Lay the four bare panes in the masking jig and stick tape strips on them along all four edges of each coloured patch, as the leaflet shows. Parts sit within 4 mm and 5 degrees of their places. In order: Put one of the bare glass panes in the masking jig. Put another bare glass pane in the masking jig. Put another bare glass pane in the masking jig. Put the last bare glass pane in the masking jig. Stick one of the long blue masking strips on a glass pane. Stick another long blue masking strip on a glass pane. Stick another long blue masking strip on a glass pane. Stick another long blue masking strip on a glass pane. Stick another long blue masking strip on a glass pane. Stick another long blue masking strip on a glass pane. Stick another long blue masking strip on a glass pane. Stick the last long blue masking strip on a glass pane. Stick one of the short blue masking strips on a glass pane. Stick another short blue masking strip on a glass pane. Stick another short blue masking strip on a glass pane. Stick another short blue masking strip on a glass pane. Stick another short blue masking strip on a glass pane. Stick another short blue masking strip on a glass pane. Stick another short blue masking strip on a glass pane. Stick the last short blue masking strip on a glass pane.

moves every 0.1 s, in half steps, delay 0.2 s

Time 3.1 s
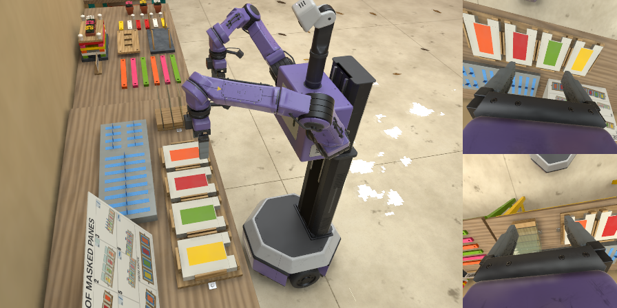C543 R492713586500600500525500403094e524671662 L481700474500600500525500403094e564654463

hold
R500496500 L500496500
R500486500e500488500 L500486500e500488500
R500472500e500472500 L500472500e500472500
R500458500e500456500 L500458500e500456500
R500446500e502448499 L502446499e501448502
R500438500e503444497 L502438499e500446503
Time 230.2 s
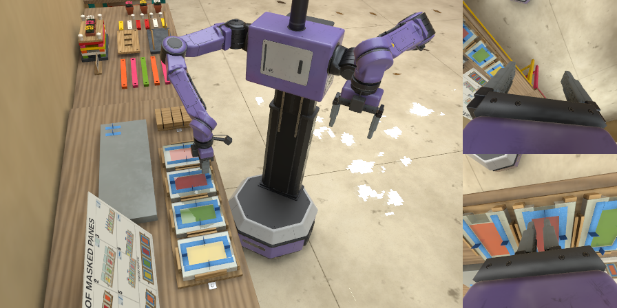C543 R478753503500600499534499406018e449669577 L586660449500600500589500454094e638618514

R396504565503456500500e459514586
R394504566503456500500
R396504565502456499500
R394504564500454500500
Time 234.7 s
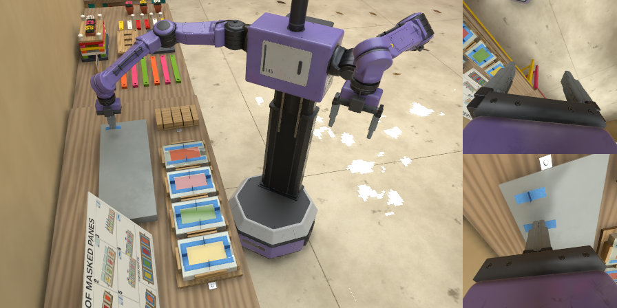C543 R383752561499600500599501514000e437674622 L586660449500600500589500454094e638618514

R564500468500544500500
R563500466500544500500
R563500466500546497500
R563500466500544497500
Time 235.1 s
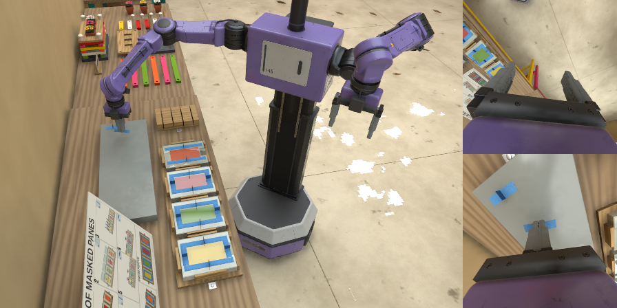C543 R395752555499600500599501485000e437673624 L586660449500600500589500454094e638618514

R564498465499544498500e500502497 Le500498500
R566500467500544500500e499504493
R564500468500546500500
R563500466500546500500
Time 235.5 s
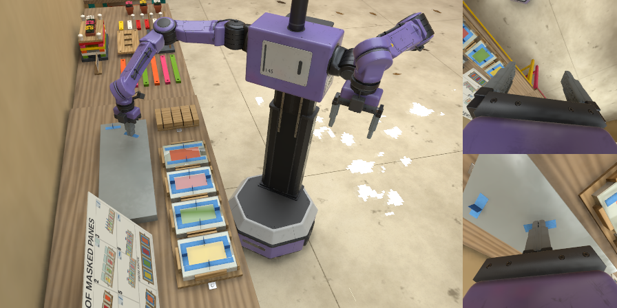C543 R406752549499600500591500458000e437673624 L586660449500600500589500454094e638618514

R563498466500544500500
R563498466500544500500
R563498466499544498500
R563500466499546498500
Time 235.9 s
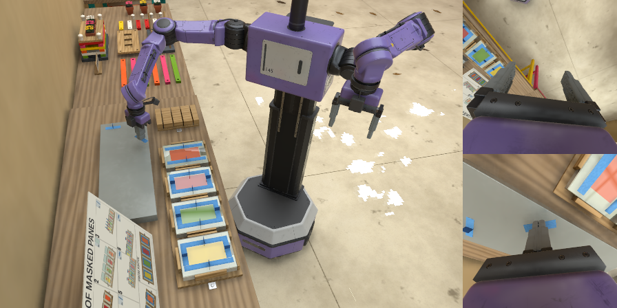C543 R417752543499600500576501435000e437672621 L586660449500600500589500454094e638618514

R563500466499546498500
R563500466502544499500e499498470
R563498466500544500500e499498470
R563498466500544500500e500500469
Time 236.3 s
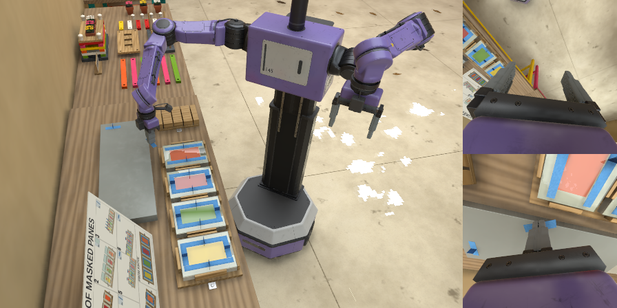C543 R429752537500600500555500417000e437671617 L586660450500600500589500454094e638618514

R560500469500542500500e501498470
R555504473499538498500
R542520478499528498500
R527536486500520500500
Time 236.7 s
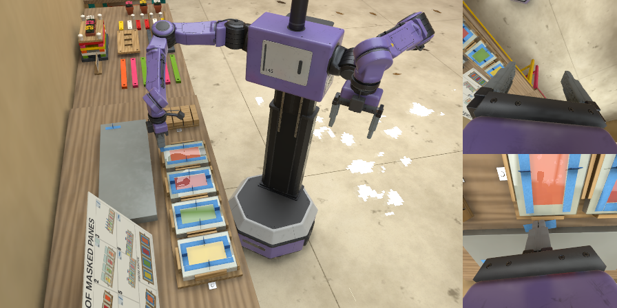C543 R438752532499600500535501406000e437671613 L586660449500600500589500454094e638618514

R515546493500510500500
R506544498
R500530500
R500514500
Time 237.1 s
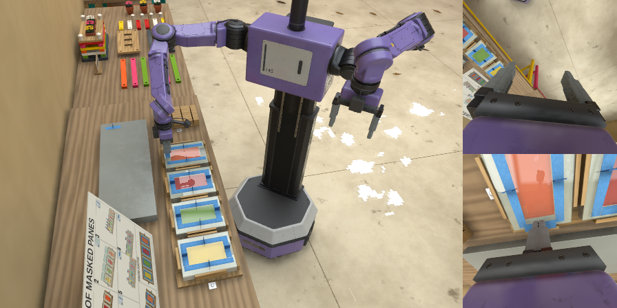C543 R443759530500600500523501403000e437672607 L586660449500600500589500454094e638618514

hold
hold
R501502502
R503504500
R503504500500502500500
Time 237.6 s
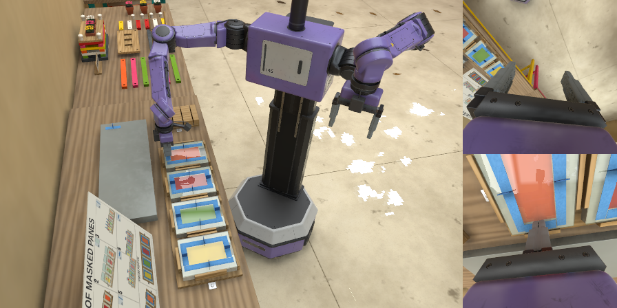C543 R443760530500600500523500403000e437673607 L586660449500600500589500454094e638618514

R503504500
hold
R500502500500500500513
R500502500
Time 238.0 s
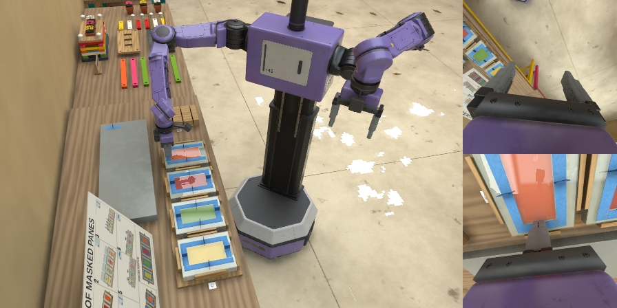C543 R443761530500600500523500403000e437673607 L586660449500600500589500454094e638618514

hold
R500504500
R500504500
hold
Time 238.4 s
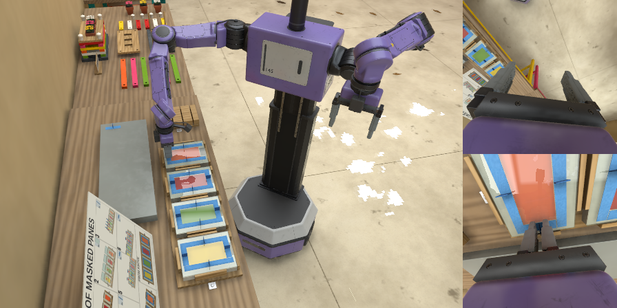C543 R443762530500600500523500403013e437673606 L586660449500600500589500454094e638618514

R500504500
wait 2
R500502500
R500500500500500500487
R500498500
hold
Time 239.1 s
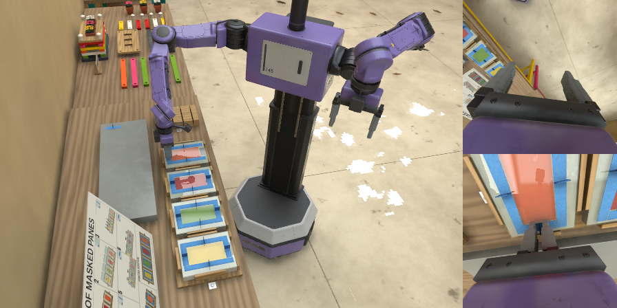C543 R443762530500600500523500403014e437673606 L586660450500600500589500454094e638618514

hold
hold
R501496502
hold
R500496500
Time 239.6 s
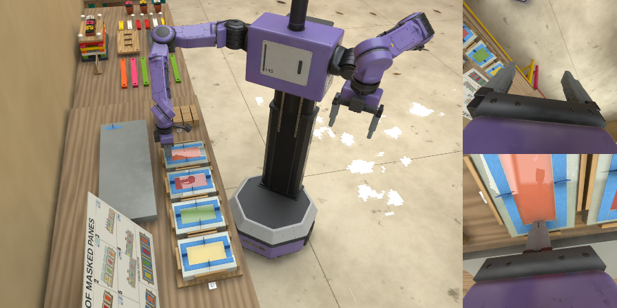C543 R443762530499600500523500403000e437673606 L586660449500600500589500454094e638618514

hold
hold
R501498502
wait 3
R500498500
hold
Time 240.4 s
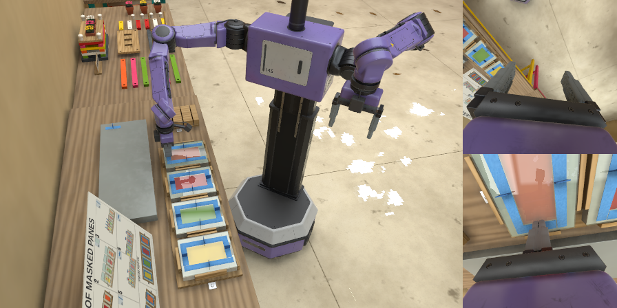C543 R443761530499600500523500403000e437673607 L586660449500600500589500454094e638618514

hold
hold
hold
R501500502
R501502502
hold
R500502500500500497518
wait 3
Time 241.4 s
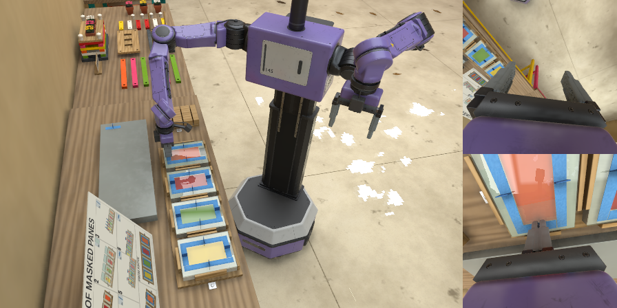C543 R443762530500600500523500403017e437673607 L586660449500600500589500454094e638618514

R500496500
R500480500
R498462501e499492514
R492452506500494500500e497490521
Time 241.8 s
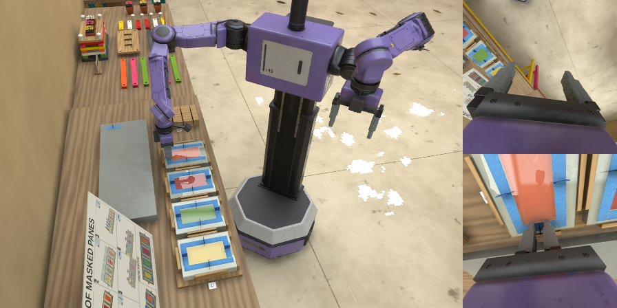C543 R443761530500600500523500403018e437673607 L586660449500600500589500454094e638618514

R485454513500488500500e498492525
R468470521500478500500
R454486530500470500500
R444498539500462500500
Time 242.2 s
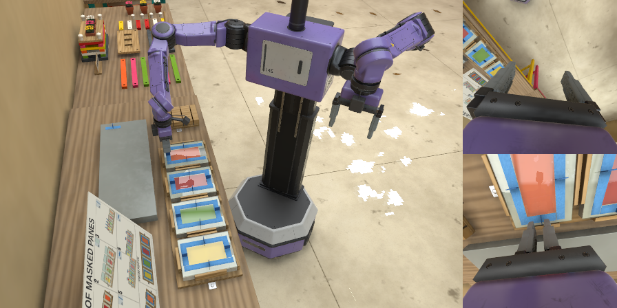C543 R441753532500600500529500404018e437671611 L586660449500600500589500454094e638618514

R439502542500458500500
R436504545501456502500
R433504545501456502500
R433504545501456502500
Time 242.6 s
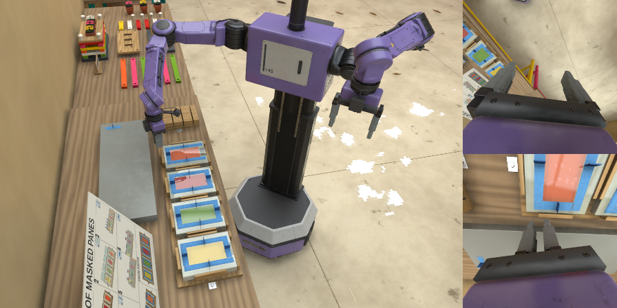C543 R432753538500600500548499412018e437671616 L586660449500600500589500454094e638618514

R433502545500456500500
R433502545500456500500
R433502545500454500500
R436504545500454500500
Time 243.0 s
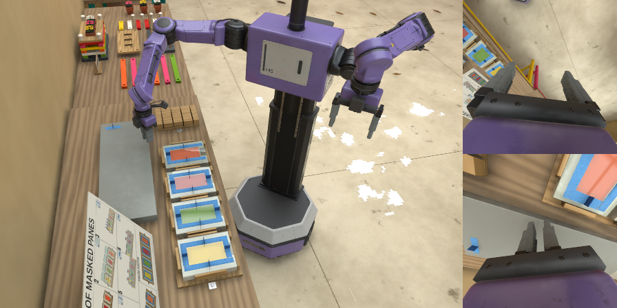C543 R419754546500600500572500431018e437672624 L586660449500600500589500454094e638618514

R436504545500454500500
R435504543500456500500
R433502545501456502500
R433502545501456502500
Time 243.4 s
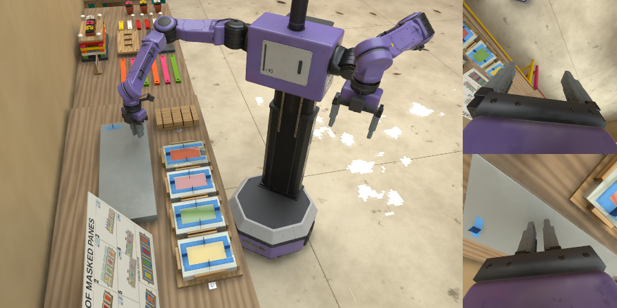C543 R407754554501600500589499454018e438672628 L586660449500600500589500454094e638618514

R436502545501456502500
R436504545500456500500e504510507
R436504545500456500500
R433502545498454501500
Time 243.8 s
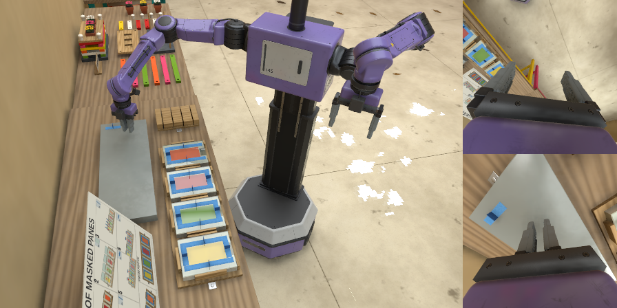C543 R397755561500600500597500476018e438673629 L586660449500600500589500454094e638618514

R433502545498454501500
R436502542500458503500
R444502539501462502500
R454502530501468502500
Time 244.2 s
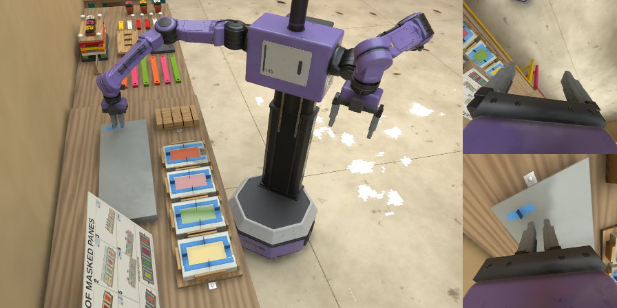C543 R384755570500600500600500507018e438674629 L586660449500600500589500454094e638618514

R468502521500476500500
R482500512
hold
hold
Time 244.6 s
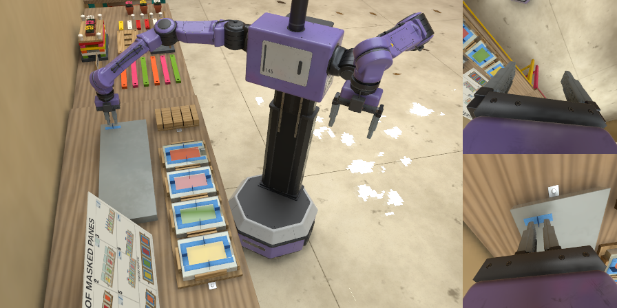C543 R377756574500600500598500522018e438675627 L586660449500600500589500454094e638618514

hold
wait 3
R500502500
hold
hold
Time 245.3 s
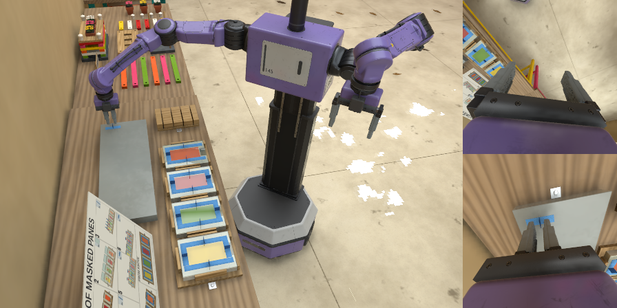C543 R377756575500600500597500523018e438675627 L586660449500600500589500454094e638618514

hold
R500514500
R500526500
R500534500
R502530499
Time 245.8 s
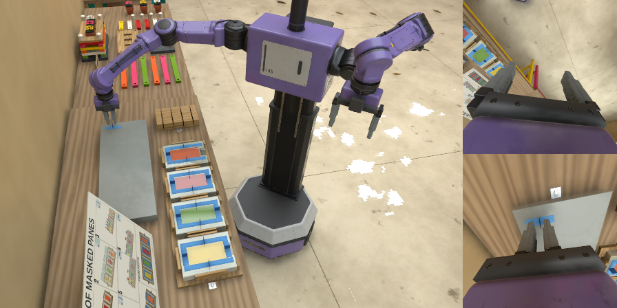C543 R377757575500600500597500523018e437675626 L586660449500600500589500454094e638618514

R500520500
R500510500501500502482
R500502500
hold
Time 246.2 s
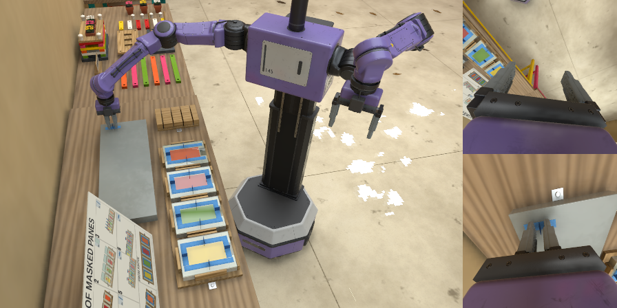C543 R377762575500600500597500522018e437676624 L586660449500600500589500454094e638618514

hold
R500498500498500501500
R500498500498500507500
R500492500497500513500
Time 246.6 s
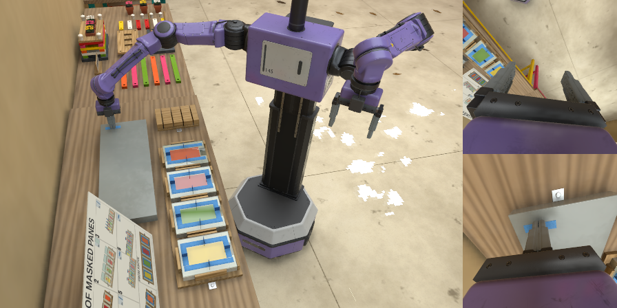C543 R377762575500600500597500523000e437676624 L586660450500600500589500454094e638618514

R502476499498500510500
R504460499500502500500
R512450495501506492500
R526450491502512490500
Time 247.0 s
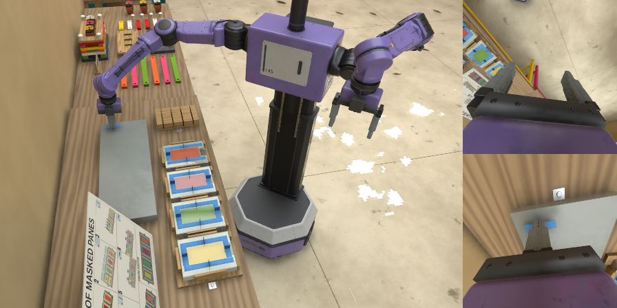C543 R377759575495600499597505523000e438675629 L586660450500600500589500454094e638618514

R549466481502522493500
R571482473502532496500
R588496469500538497500
R596498465499542498500
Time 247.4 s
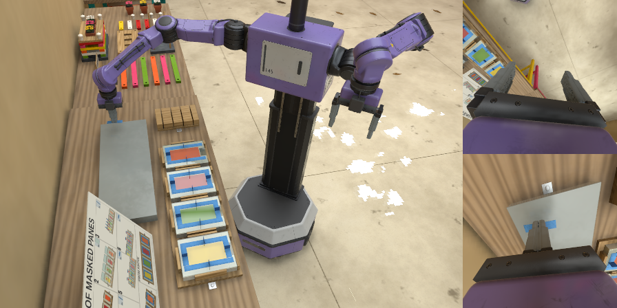C543 R384752572499600500599501511000e438673632 L586660449500600500589500454094e638618514

R599500463499544498500
R599500463499546498500
R600500464500546497500
R600500464502546499500
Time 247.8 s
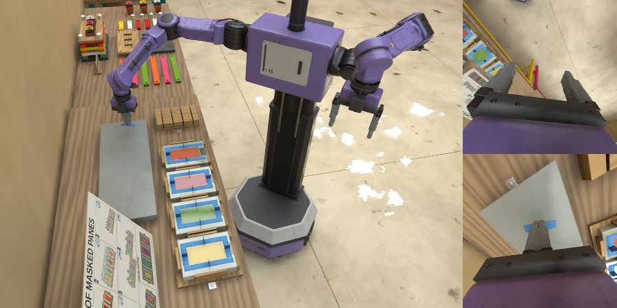C543 R401752565499600500599501485000e440673636 L586660450500600500589500454094e638618514

R602500463502544499500
R600500461500544500500
R602500463499544498500
R599500463499546498500
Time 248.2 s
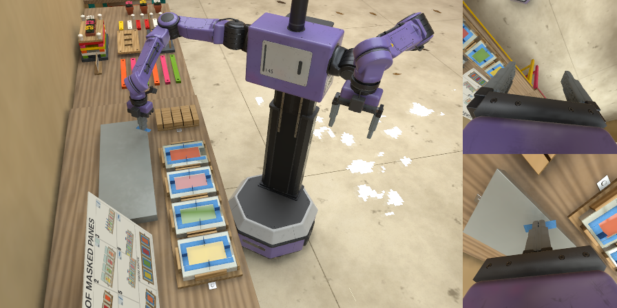C543 R417752560499600501592501462000e440673637 L586660449500600500589500454094e638618514

R600500464499546498500e495504478 Le500498500
R599500463500546497500e496506470
R600500464500544497500
R599498463499544498500
